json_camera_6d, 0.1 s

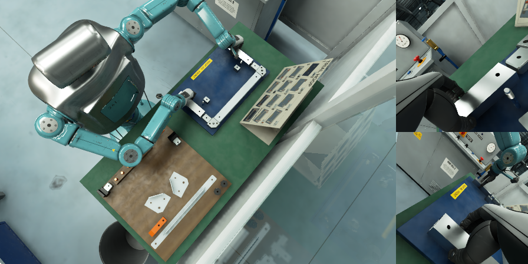R -59 -165 1233, 0 23 97, 67 -72 17, 34, tips 15 22 124, 22 70 125, 4 71 126. L 207 -455 1302, 0 23 97, -66 73 -17, 34, tips 16 -22 124, 22 -71 125, 3 -72 125. Base. Camera 1201, 0 -23 -97
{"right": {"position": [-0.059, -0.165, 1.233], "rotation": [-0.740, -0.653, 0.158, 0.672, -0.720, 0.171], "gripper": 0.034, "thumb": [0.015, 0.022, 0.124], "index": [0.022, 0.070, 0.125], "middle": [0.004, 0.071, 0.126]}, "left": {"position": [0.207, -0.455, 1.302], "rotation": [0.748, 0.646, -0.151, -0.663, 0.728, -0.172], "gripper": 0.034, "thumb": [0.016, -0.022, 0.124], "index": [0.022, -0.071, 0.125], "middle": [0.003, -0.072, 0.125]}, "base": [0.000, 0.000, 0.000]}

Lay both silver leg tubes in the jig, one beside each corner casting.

{"right": {"position": [-0.055, -0.161, 1.233], "rotation": [-0.740, -0.653, 0.160, 0.673, -0.720, 0.170], "gripper": 0.019, "thumb": [0.017, 0.050, 0.116], "index": [0.021, 0.053, 0.120], "middle": [0.004, 0.059, 0.122]}, "left": {"position": [0.211, -0.452, 1.303], "rotation": [0.748, 0.646, -0.151, -0.663, 0.728, -0.172], "gripper": 0.019, "thumb": [0.019, -0.049, 0.116], "index": [0.021, -0.053, 0.120], "middle": [0.004, -0.063, 0.123]}, "base": [0.000, 0.000, 0.000]}
